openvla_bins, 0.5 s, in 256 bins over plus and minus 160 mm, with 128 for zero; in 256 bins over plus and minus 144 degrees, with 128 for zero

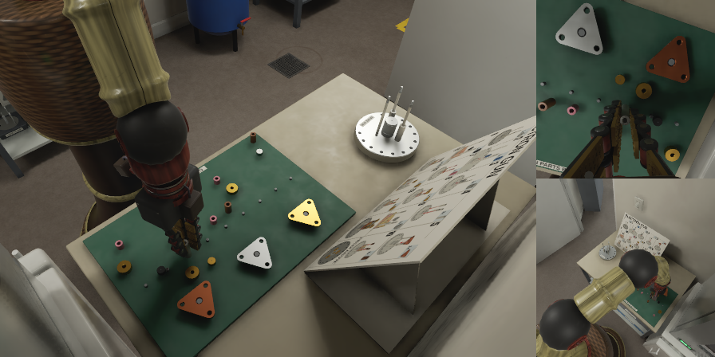R -148 115 690, -3 62 78, -45 69 -56, 10. Base. Camera 666, 2 -63 -78

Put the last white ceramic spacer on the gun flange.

139 102 108 128 127 127 1 128 128 128
